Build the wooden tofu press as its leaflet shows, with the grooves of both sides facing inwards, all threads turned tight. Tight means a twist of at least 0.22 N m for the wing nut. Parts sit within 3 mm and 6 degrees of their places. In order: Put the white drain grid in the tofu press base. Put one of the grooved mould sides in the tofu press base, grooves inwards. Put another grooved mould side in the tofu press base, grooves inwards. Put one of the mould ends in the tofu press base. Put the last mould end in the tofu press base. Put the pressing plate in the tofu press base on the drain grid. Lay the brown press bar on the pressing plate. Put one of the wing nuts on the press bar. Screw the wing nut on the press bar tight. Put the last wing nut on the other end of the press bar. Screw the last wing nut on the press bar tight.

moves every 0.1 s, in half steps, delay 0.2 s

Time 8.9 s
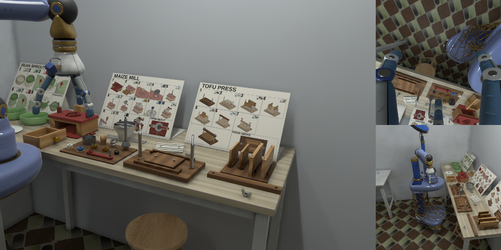C518 R422559462501600500416500555142t500418647i571541647m429541647e341503469

hold
B500499500
B500496500
B500492500
B500488500
B500484500
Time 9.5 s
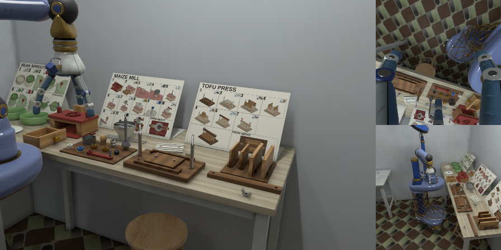C518 R423559461501600500416500555142t500418647i571541647m429541647e342503468

B500480500
B501476500
B501472500
B500468499
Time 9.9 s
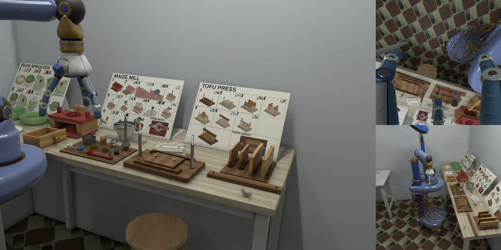C518 R430559457501600500416500555142t500418647i571541647m429541647e349503464

B500465499
B501462500
B501459500
B500456500
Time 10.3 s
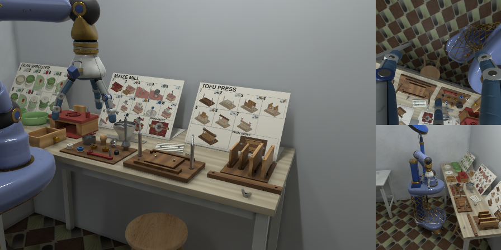C518 R442559449501600500416500555142t500418647i571541647m429541647e361503456

B500453500
B501451499
B501449499
B501447500
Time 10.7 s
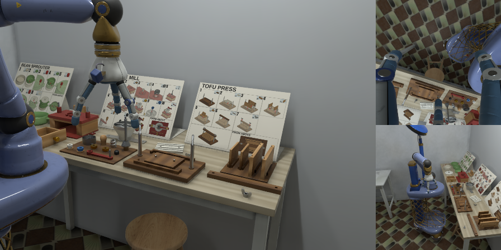C518 R458559439501600500416500555142t500418647i571541647m429541647e377503446

B500446500
B500445499
B501444499
B501443500
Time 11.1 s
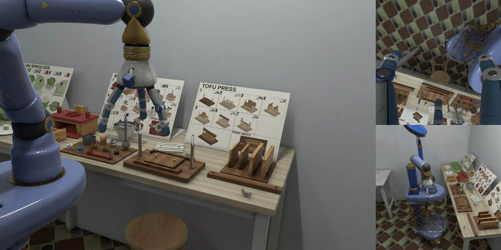C518 R477559427501600500417500555142t500418647i571541647m429541647e396503434

B501443500
B501443500
B501443499
B501444499
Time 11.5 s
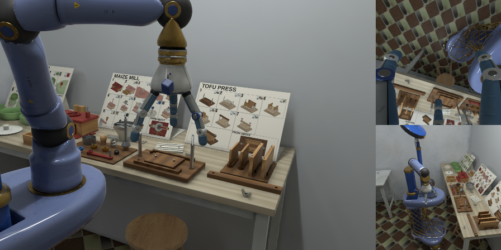C518 R495559415501600500417500555142t500418647i571541647m429541647e412503424

B500445500
B500446500
B501448500
B501450499
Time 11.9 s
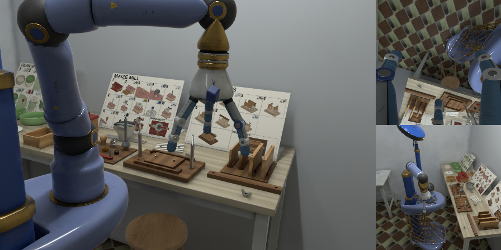C518 R517559401501600500417500555142t500418647i571541647m429541647e436503409

B501452499
B500454500
B500456500
B501459500
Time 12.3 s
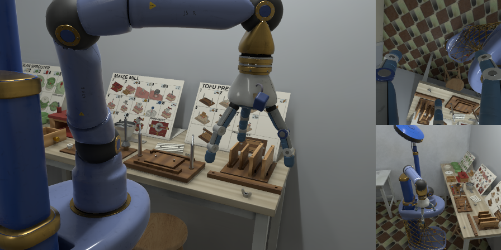C518 R534559390500600500417500555142t500418647i571541647m429541647e453503398

B501462500
B500466500
B500470499
B501474499
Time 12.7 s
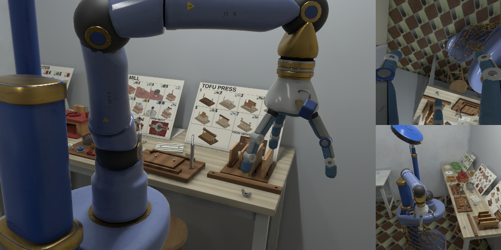C518 R548559382500600500417500555142t500418647i571541647m429541647e467503389

B501477500
B500480500
B500484500
B500489500
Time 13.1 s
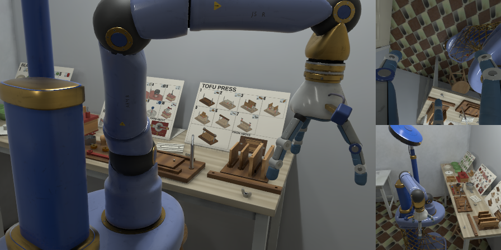C518 R556559376500600500417500555142t500418647i571541647m429541647e475503384

B500493500
hold
hold
hold
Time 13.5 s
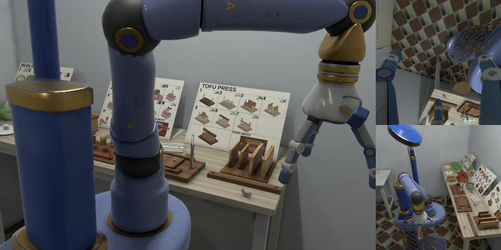C518 R559559374500600500417500555142t500418647i571541647m429541647e478503382

R492502521500498500500t500503500i498499500m502499500
R484506544t500505500i496498500m504498500
R475510575500496500500i496498500m504498500
R467514597500492500500t500504500i496498500m504498500
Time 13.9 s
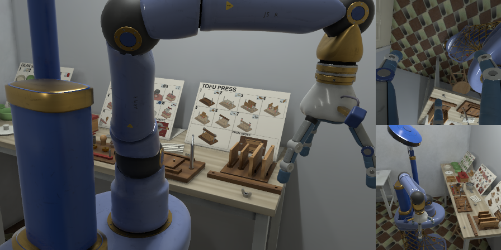C518 R557560379501600500416500555142t500421647i568540647m432540647e476502384

R460518612500492502500t500503500i497498500m503498500
R457520620502492502500t500503500i497498500m503498500
R459522622502490502500t500501500i501500500m499500500
R457522620502490502500t500508502i488493502m512493502
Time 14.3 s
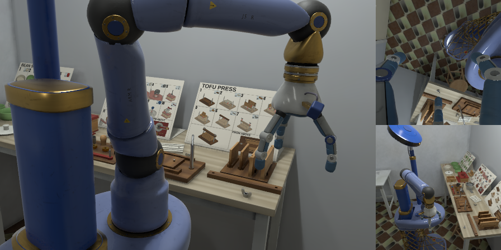C518 R550563401501600499414501550132t500426647i564537647m436537647e469500389

R457522620502492502500t500500499i499500500m501500500
R457524622502492500500t500507501i490495502m510495502
R457524624502492500500t500497499i505503498m495503498
R457524622504490502500
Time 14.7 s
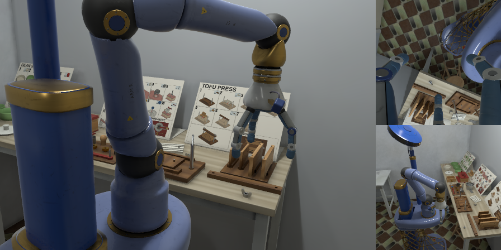C518 R541568426501600499411501545121t500430647i559534648m441534648e468499392

R457524620504490502500
R459524620502492502500
R459524622502492500500
R459526624504492500500
